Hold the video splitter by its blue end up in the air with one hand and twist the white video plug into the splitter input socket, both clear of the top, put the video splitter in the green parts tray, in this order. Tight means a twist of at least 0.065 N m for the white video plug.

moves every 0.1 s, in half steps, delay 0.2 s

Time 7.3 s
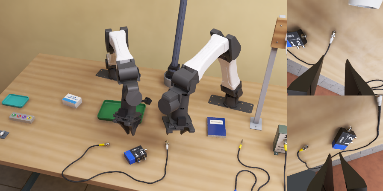C539 R479737485487589456591493458032 L522738484494598483599507508060

R448500510507472502500 L439500478486560509500
R449500512507470502512 L437498480486560509505
R447498511505468502500 L436498481484560508500
R444496510504468501510 L436500481484560508500
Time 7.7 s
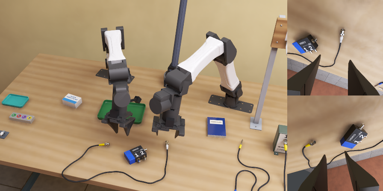C539 R471738487489591459594496466056 L514738481486597480598510483071

R441498513504466501500 L436500481483560506500
R439498514504464501506 L437502480481560507504
R438500516504464501500 L436502481481560507500
R440500516503462501503 L434502482481558507500
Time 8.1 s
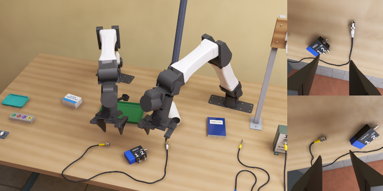C539 R460739490494592462598498479072 L504738479477595478588511454075

R440500516502462499500 L431500480479558508500
R442500515500462500500 L429502481479558508500
R441498513497462499500 L430504483477558508500
R440496516497460499500 L429512481477558506500
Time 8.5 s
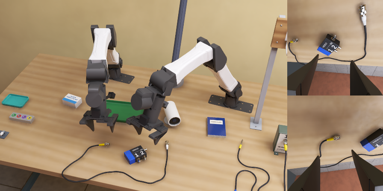C539 R451740493498593464600499491075 L496738477470592477576509435075

R440496516495460498500 L429528481477554506500
R442496515495462498500 L430546478479548506500
R452498513495464498500 L444558480483536506500
R462498507495470498500 L457558482
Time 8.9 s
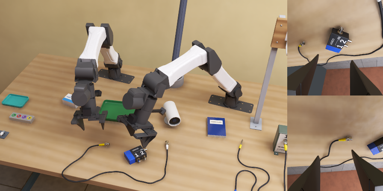C539 R441740496504593465600498505075 L487742476462590477558503418075

R480496503496476499500 L471542485
R491496499
hold
L489502493497504503500
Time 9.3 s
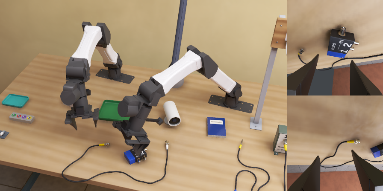C539 R436740497508593464599498516075 L483749474460588477550500414075

hold
hold
R502494499497498499500 L496510495502504499500
L497518492505502496497
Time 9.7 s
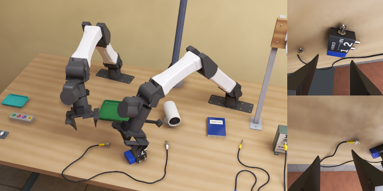C539 R436740497508593464598498518075 L482749473458588476550500413075

L497532491509504495500
L497544492511504494500
R503496497 L497546492
L494542496506504498500
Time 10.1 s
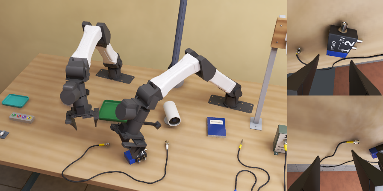C539 R436740498508593464598498518075 L480753471459589478549501413072

L493532498
L494524500502502499460
L493516498500502500460
L495510498500502500460
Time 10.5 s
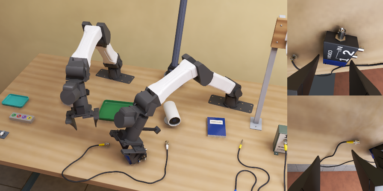C539 R436740498508593464598498518075 L480757471460590480549503413051

L495510498500502500490
L497510499500502500490
L497510499500502500490
hold
hold
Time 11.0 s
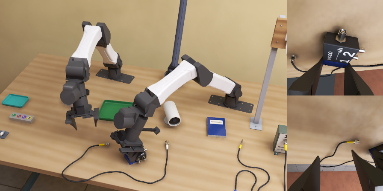C539 R436740498508593464598498518075 L480757471460590480549503413050

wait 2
L497488499
L496466501500506500500
L498454513499518498500
L505454530501534496500
L510472545504546492500
L512480555504556492500
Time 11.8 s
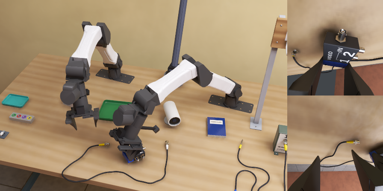C539 R436740498508593464598498518075 L478752471458589481545502411050

L507484555502560495500
L507488555502562495500
L505494556501564497500
L505494556502564499500
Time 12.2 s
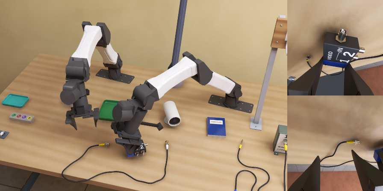C539 R436740498508593464598498518075 L479750478458591492523501403050

L505494556503564501500
L502490552501564504500
L500490551500564506500
L500490553501564508500
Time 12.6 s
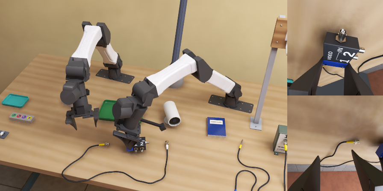C539 R436740498508593464598498518075 L480750486459591506492502400050

L500492553502564510500
L500492553502564510500
L498492554502564512500
L496496553503562514500
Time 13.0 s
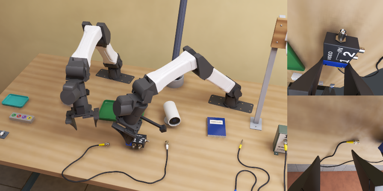C539 R436740498508593464598498518075 L480750492459590516468502405050

L497508546502552512500
L497518533502538510500
L497516520501524508500
hold
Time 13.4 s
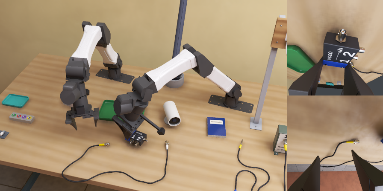C539 R436740498508593464598498518075 L481752499462588527446502416050

hold
L489492498
hold
hold
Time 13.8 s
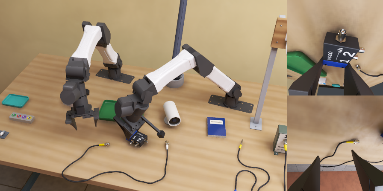C539 R436740498508593464598498518075 L481754500462588529442502418050

L496496499501502504500
L498500501503502501500
L500502500506502498500
L503506501
R500500500500500500500 L503500501500500500500
L506500504502500499500
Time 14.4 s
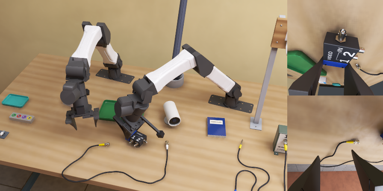C539 R436740498508593464598498518075 L481754499462587530442503418050

L501496504
hold
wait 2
L498494501501502502500
L498496501503502501500
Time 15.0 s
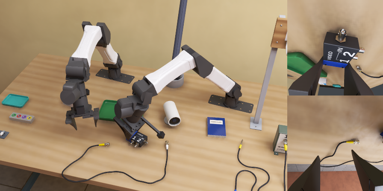C539 R436740498508593464598498518075 L482755500463588531442504419050

L497502499
L498508501
L498516501
L499516503502502499500
L499518503
